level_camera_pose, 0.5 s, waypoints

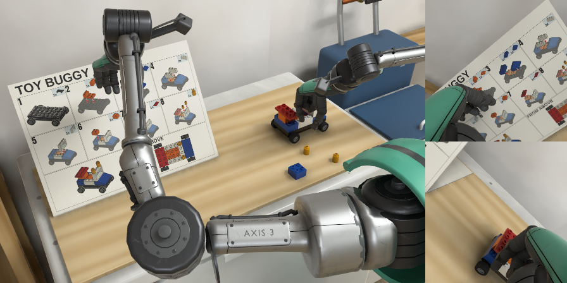R 216 648 916, -2 100 0, -62 -1 78, 12, tips 15 27 125, 16 66 126, 6 43 74, -10 40 66, -21 39 60. L -173 475 757, 0 100 0, 47 0 -88, 96, tips 15 12 123, 21 -106 124, 4 -106 125, -13 -107 122, -28 -104 102. Base. Camera 759, -2 61 79, 100 3 0
R554662479498600500438499578012t500500500i500500500m500500500r500500500l500500500 L457619439500600500547500412096t500500500i500500500m500500500r500500500l500500500 B500500500

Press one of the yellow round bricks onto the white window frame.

R555676477498600500450499587013i500501500r500500499
